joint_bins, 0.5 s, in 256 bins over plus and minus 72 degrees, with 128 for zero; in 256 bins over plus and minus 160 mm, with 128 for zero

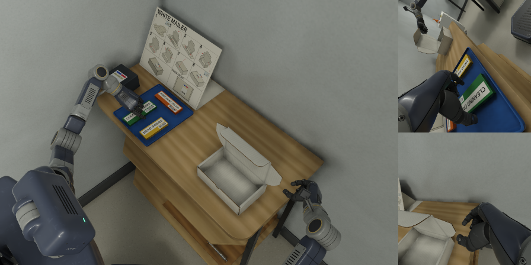R joints 49 83 -62 58 105 -64 19, 660 -246 1027, 1 74 -67, 100 -2 0, 13, tips 15 27 124, 16 67 125, 7 43 74, -10 41 66, -21 39 59. L joints 57 72 -40 43 84 -101 -116, 550 473 883, 40 1 -92, -3 100 0, 54, tips 15 0 125, 15 -93 126, 6 -43 74, -10 -40 66, -21 -39 60. Torso joints 476. Base. Camera 94 -414 2019, 41 43 -80, 73 -68 0

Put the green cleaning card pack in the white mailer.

128 128 128 128 128 128 128 34 128 128 128 128 128 128 128 128 128 128 128 128 128 128 128 128 126 128 127 127 130 126 138 128 126 128 128 131 128 128 128 128 128 128 128 128 128 128 128 128 128 128
